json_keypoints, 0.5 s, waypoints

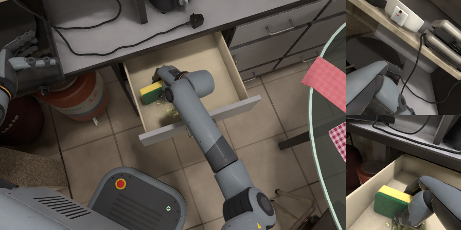R 507 88 31, -33 21 -92, 65 76 -6, 20, tips 17 22 124, 25 59 125, 6 59 125, -13 40 65. L 400 358 279, 83 -38 -40, -31 -92 24, 96, tips 17 13 122, 29 -106 124, 6 -107 125, -18 -107 121. Camera 239 -101 947, 22 11 -97, 44 -90 -1
{"right": {"points": [546.8, 63.4, 141.5, 494.5, 73.2, 32.1, 520.1, 103.4, 29.8], "thumb": [16.7, 22.4, 124.1], "index": [24.5, 58.5, 125.0], "middle": [5.6, 58.5, 125.2], "ring": [-13.1, 40.1, 65.1]}, "left": {"points": [299.6, 403.3, 327.0, 381.9, 304.2, 292.8, 417.6, 411.1, 265.5], "thumb": [16.8, 12.6, 122.0], "index": [29.1, -105.9, 123.5], "middle": [5.6, -106.9, 124.6], "ring": [-18.0, -107.0, 121.0]}}

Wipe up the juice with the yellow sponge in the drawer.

{"right": {"points": [546.6, 63.4, 141.4, 499.2, 79.0, 31.6, 515.2, 97.8, 30.1], "thumb": [17.0, 28.5, 123.3], "index": [24.6, 55.5, 124.3], "middle": [5.6, 56.7, 123.6], "ring": [-13.1, 40.1, 65.2]}, "left": {"points": [299.5, 403.2, 327.2, 381.8, 304.1, 293.0, 417.5, 411.0, 265.7]}}
